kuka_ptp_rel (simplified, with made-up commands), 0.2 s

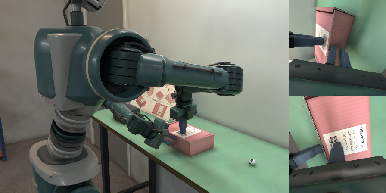R joints 80 18 -101 91 75 -66 -13, 466 -5 77, 12 14 -98, 99 -3 12, 0. L joints 44 16 -100 108 -16 -95 8, 406 -4 47, 84 0 -54, -54 1 -84, 12. Torso joints 440. Base. Camera -277 -779 504, 56 79 -25, 82 -58 -1

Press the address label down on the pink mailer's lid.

R: PTP_REL {A1 -0.08, A2 0.56, A3 -0.36, A4 2.61, A5 -1.50, A6 -0.20, A7 2.47}
R: GRIP(2.0)
L: GRIP(12.0)
